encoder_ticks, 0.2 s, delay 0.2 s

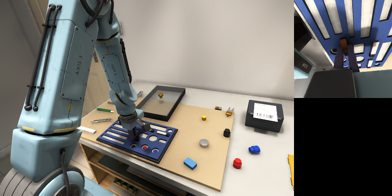R joints -3 30 9 137 -22 16 -67, 399 63 48, 0 0 -100, 100 3 0, 11. Torso joints 502. Base. Camera 16 -303 499, 72 50 -48, 51 -85 -12
2009,2390,2146,3609,1794,2229,1285,11,502,0,0,2048

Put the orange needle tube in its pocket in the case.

2000,2403,2136,3610,1793,2212,1295,0,502,0,0,2048
